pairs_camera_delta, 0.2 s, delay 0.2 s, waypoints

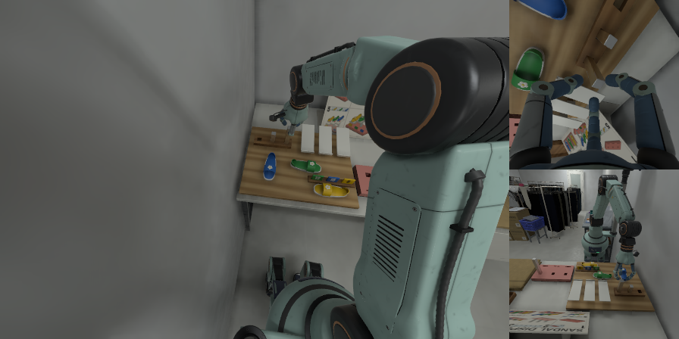R 150 -179 705, 4 27 96, 13 -95 27, 40, tips 0 -27 147, 24 14 147, -25 14 147. Base. Camera 1465, 0 -52 -85

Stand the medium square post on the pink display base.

position x=+0 y=+4 z=+15 rotation rx=+0.1 ry=-0.2 rz=-0.4 grip=-17 thumb thumb_x=+0 thumb_y=+9 thumb_z=+0 index index_x=-7 index_y=-4 index_z=+0 middle middle_x=+7 middle_y=-4 middle_z=+0 | base forward=-1 left=+0 turn_left=+0.0
